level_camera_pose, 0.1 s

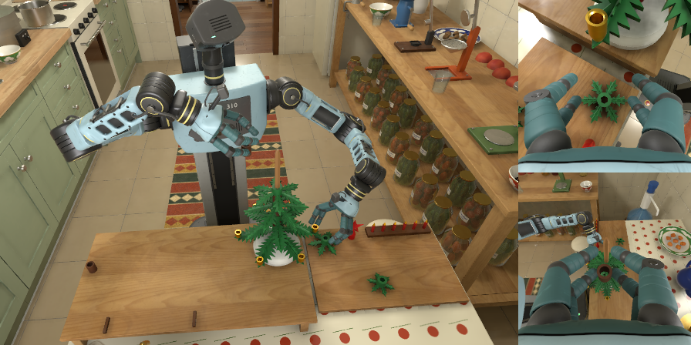R -35 486 642, 81 58 4, 5 1 -100, 15, tips 19 -16 131, 19 16 131, -19 16 131, -19 -17 131. L 181 863 684, -56 74 -37, -55 -1 83, 73, tips 19 45 131, 19 -44 131, -19 -44 131, -19 44 131. Base. Camera 948, -2 67 74, 100 2 0
R491622411581558504505501400015t500500500i500500500m500500500r500500500 L545716421444574463445499583073t500500500i500500500m500500500r500500500 B500500500

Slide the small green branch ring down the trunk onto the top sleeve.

R504615410582557505506500400016m500491496r500508497 L545717420444574463444500583073
